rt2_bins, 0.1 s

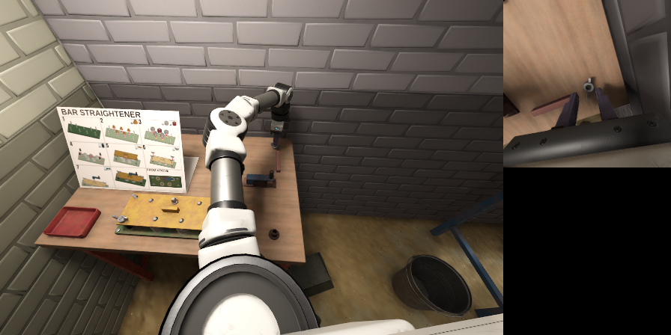R 884 -207 55, 0 0 -100, 93 -36 0, 33. Base. Camera 247 -10 628, 64 -9 -76, -13 -99 0

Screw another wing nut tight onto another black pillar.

0 129 129 124 128 128 128 179 128 128 128
